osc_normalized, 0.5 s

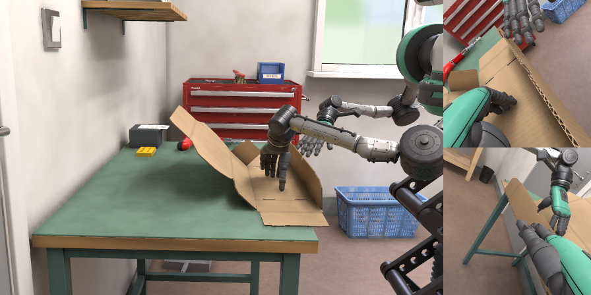R 366 -155 808, 3 22 -97, 47 86 21, 29, tips 56 104 74, 27 143 97, 4 153 102, -18 145 98, -42 126 81. L 518 27 795, 2 -3 -100, -4 100 -3, 96, tips 17 11 122, 21 -106 124, 4 -106 125, -12 -107 121, -28 -104 102. Base. Camera 624 1189 1152, 5 -97 -22, -100 -6 2

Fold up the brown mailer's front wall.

[-0.247, 0.034, -0.337, 0.232, -0.198, -0.042, 0.39, 0.000, 0.000, 0.000, 0.000, 0.000, 0.000, 0.000, 0.000, 0.000, 0.001, 0.001, -0.008, 0.008, -0.017, 0.014, 0.000, 0.000, 0.000, 0.000, 0.000, 0.000, -0.80, 0.000, 0.000, 0.000, 0.000, 0.000, 0.000, 0.006, 0.000, -0.004, 0.000, 0.000, 0.000, 0.000, 0.000, 0.000, 0.000, 0.000, 0.000]
